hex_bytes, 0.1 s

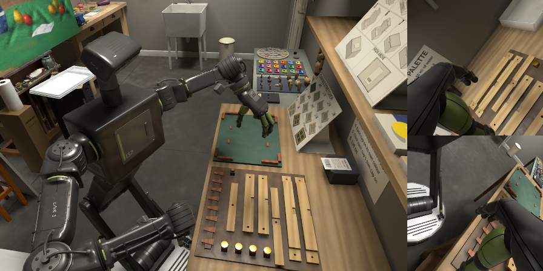R -99 771 505, 0 100 0, -9 0 100, 96, tips 15 -12 123, 21 106 124, 4 106 125, -13 107 122, -28 104 102. L 153 543 733, 0 100 0, -84 0 54, 85, tips 15 4 124, 24 -94 126, 6 -98 125, -10 -40 66, -21 -39 60. Base. Camera 926, -2 61 79, 100 3 0

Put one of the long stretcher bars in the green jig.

8008008008008008000008008008008008008008008008008008008008008008007E77788A37FD8017DB4FC8017BF8028038387FF80083C800800800800800800800800800800
